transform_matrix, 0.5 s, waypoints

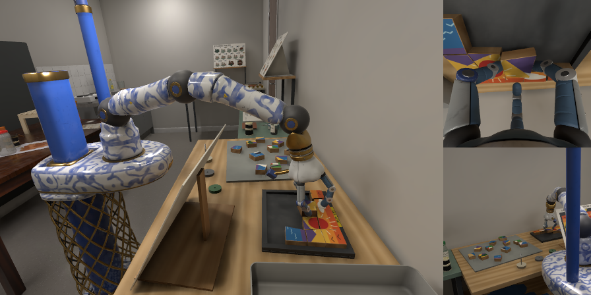R 718 -243 53, 25 -3 -97, 59 80 13, 49, tips 0 -34 147, 31 18 147, -24 13 145. Base. Camera 530 -818 448, -10 93 -35, 99 8 -6
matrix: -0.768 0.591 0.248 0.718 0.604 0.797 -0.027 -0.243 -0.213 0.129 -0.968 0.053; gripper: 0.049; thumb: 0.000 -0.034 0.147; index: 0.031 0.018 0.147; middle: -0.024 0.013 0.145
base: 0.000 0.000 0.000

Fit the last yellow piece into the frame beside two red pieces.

matrix: -0.756 0.587 0.290 0.720 0.553 0.810 -0.197 -0.241 -0.350 0.011 -0.937 0.043; gripper: 0.033; thumb: 0.000 -0.030 0.146; index: 0.026 0.013 0.146
